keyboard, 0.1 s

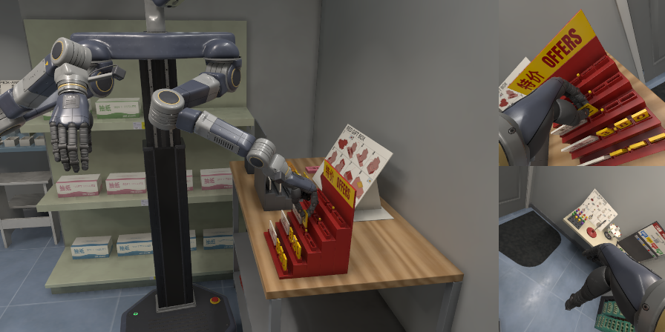R -365 285 817, 0 100 0, 25 0 -97, 96, tips 15 -12 123, 21 106 124, 4 106 125, -13 107 122, -28 104 102. L 174 549 1059, 12 99 3, -98 12 -15, 1, tips 15 -38 124, 23 -54 125, 6 -54 125, -10 -43 56, -22 -42 51. Base. Camera 700, 0 35 94, 100 -1 0

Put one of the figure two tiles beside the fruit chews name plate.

L> f1 e1 x1
